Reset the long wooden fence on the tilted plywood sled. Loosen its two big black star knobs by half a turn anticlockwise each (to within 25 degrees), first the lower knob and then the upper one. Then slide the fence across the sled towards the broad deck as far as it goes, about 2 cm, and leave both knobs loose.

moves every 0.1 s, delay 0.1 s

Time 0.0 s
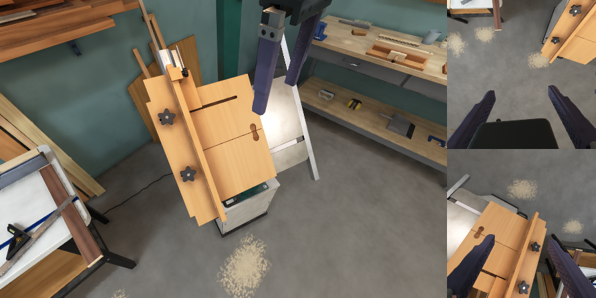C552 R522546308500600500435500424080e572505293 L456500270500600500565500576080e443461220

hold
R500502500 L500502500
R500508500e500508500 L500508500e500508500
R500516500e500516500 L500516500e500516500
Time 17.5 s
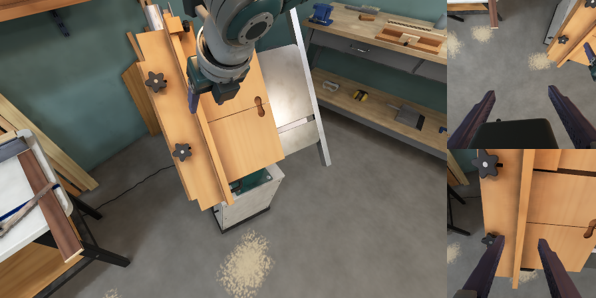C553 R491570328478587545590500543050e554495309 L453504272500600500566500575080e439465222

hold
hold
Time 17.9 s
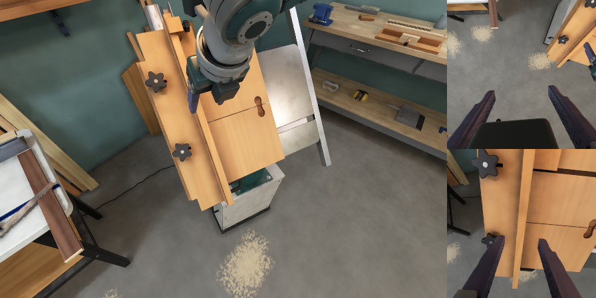C553 R491570329479587545590500543050e553495309 L453504272500600500566500575080e439465222

hold
hold
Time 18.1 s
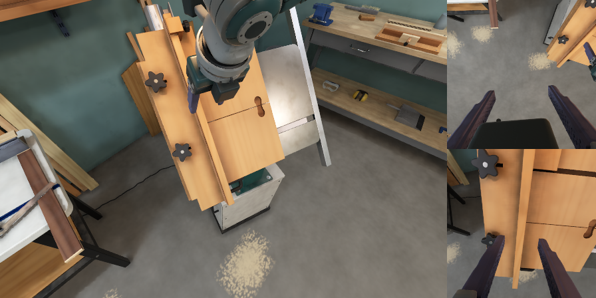C553 R491570329479587545590500543050e553495309 L453504272500600500566500575080e439465222

done
